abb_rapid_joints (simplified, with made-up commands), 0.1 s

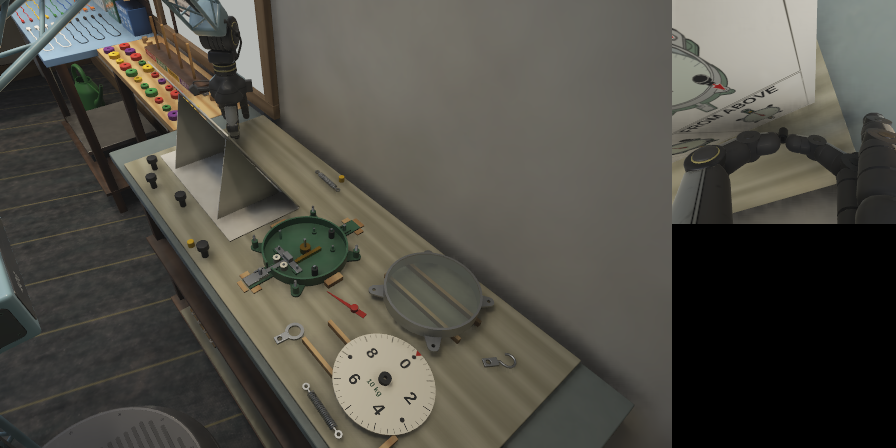R joints -28 65 12 69 -16 50 -16, 739 464 43, -2 -5 -100, 49 87 -5, 5, tips 0 -17 158, 30 109 170, 0 12 160, -30 106 171. Torso joints 632. Camera 268 -573 722, 46 56 -69, 78 -63 1
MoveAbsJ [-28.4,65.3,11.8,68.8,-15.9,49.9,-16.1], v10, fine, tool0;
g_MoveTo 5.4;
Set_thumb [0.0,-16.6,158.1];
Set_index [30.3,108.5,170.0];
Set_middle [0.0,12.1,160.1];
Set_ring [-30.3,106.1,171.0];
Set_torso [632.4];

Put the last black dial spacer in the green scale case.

MoveAbsJ [-26.6,60.6,12.9,73.5,-16.9,50.1,-20.2], v300, fine, tool0;
g_MoveTo 0.1;
Set_thumb [0.0,-11.0,155.0];
Set_index [30.3,108.2,169.9];
Set_middle [0.0,4.0,156.0];
Set_ring [-30.3,101.7,173.1];
